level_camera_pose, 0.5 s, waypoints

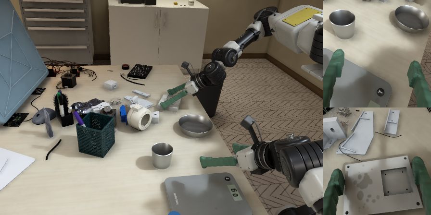R 60 593 1115, -74 64 20, 26 0 97, 120. L 205 519 636, -43 59 69, 85 -1 53, 114. Camera 623, 3 50 87, 100 -6 0
R515648529426564520526500597120 L551630409457559569585499553114

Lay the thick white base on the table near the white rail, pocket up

R515647529426564520526500597124 L551630409457559569585499553113
